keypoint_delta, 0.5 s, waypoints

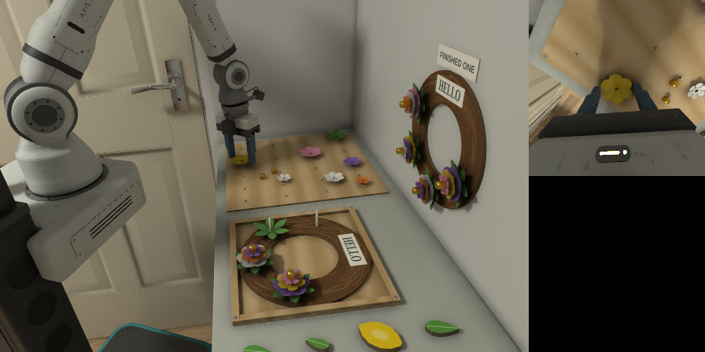R -100 476 952, 1 100 0, 79 0 -61, 61. Base. Camera 499, -4 50 87, 100 8 0

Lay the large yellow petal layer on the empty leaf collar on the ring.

R500503500507499495493499505 B500500500
